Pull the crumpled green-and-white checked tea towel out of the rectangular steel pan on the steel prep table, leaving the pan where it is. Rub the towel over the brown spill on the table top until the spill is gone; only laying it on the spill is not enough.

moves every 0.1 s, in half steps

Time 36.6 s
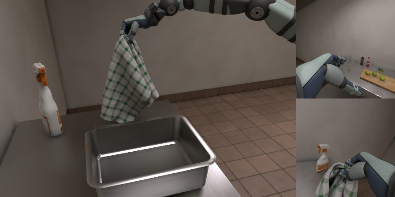C525 R476551470454580461419480556000t514531605i519544606m501542606r490539602e586523455 L656552305413545518534530589081t513510603i518411604m503411605r489410602e776527332

hold
R499510496502500500500
R494526489506500501500
R486550479509500504500
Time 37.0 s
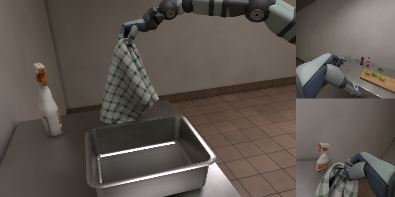C525 R474555468453581464419478555000t514531605i519544606m501542606r490539602e585524453 L657552305413545518534530589081t513510603i518411604m503411605r489410602e776527332

R481570472511500504500
R477584469513502505500
R479590470513502505500
R483592472516502503500e476554453
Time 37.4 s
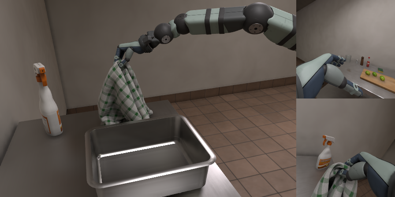C525 R469574462450582472421470553000t514532605i519545606m501542606r490539602e580531444 L656552304413545518534530589081t513510603i518411604m503411605r489410602e776527332

R486592477514502503500e477562459
R489590482507500503500
R490588486
R494586491
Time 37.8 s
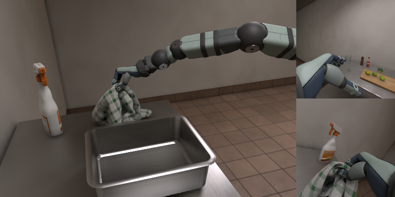C525 R466594458449583477421466551000t514532605i519545606m501542606r490539602e576543438 L656552305413545518534530589081t513510603i518411604m503411605r489410602e776527332

R497584493500500500500
R499586496
R500580498t503533482
R502560500t501518493i498492497m502501499r498511503
